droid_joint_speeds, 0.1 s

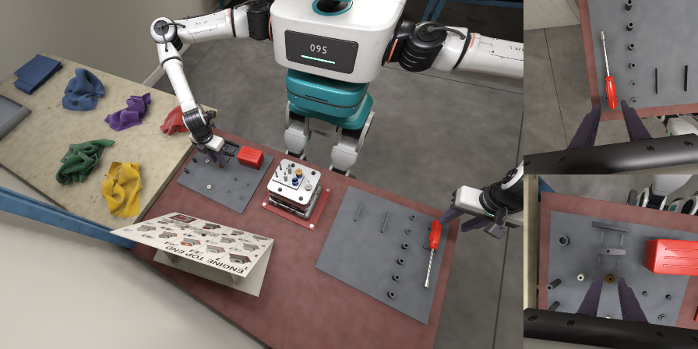R joints 98 59 -122 109 -94 65 49, 415 -305 43, 0 0 -100, 0 100 0, 32. L joints 76 94 -84 107 89 -83 -165, 342 507 122, 0 0 -100, 5 -100 0, 44. Torso joints 380. Base. Camera 724 209 866, -35 -34 -88, -47 87 -15

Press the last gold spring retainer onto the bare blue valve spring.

[-0.17, -0.11, -0.01, -0.21, -0.03, -0.15, -0.07, 0.75, 0.00, -0.01, 0.00, -0.01, 0.00, -0.01, 0.00, 0.66, -0.001, 0.000, 0.000, 0.00]
